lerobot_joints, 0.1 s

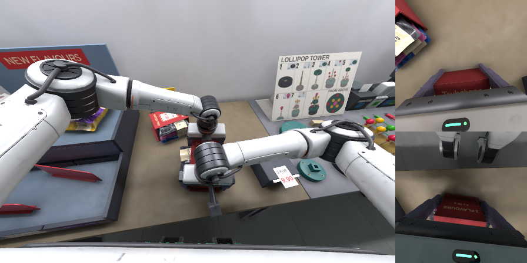R joints 70 18 -93 122 -118 94 -76, 313 -23 782, 13 0 -99, 2 100 0, 128. L joints 93 3 -113 81 -90 66 78, 477 -26 778, 12 0 -99, -1 -100 0, 109. Torso joints 315. Base. Camera 148 1 1281, 65 1 -76, 1 -100 0
{"right_j1.pos": 70.3, "right_j2.pos": 18.2, "right_j3.pos": -93.4, "right_j4.pos": 121.7, "right_j5.pos": -118.1, "right_j6.pos": 93.5, "right_j7.pos": -75.5, "right_grip.pos": 100, "left_j1.pos": 92.9, "left_j2.pos": 3.1, "left_j3.pos": -113.4, "left_j4.pos": 81.2, "left_j5.pos": -90.4, "left_j6.pos": 66.0, "left_j7.pos": 78.2, "left_grip.pos": 85, "t1.pos": 315.0, "forward.pos": 0.0, "left.pos": 0.0, "turn_left.pos": 0.0}

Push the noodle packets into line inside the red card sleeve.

{"right_j1.pos": 70.4, "right_j2.pos": 18.0, "right_j3.pos": -93.2, "right_j4.pos": 122.5, "right_j5.pos": -117.9, "right_j6.pos": 94.1, "right_j7.pos": -74.6, "right_grip.pos": 100, "left_j1.pos": 93.0, "left_j2.pos": 3.2, "left_j3.pos": -113.5, "left_j4.pos": 81.6, "left_j5.pos": -90.7, "left_j6.pos": 65.7, "left_j7.pos": 78.6, "left_grip.pos": 82, "t1.pos": 315.0, "forward.pos": 0.0, "left.pos": 0.0, "turn_left.pos": 0.0}
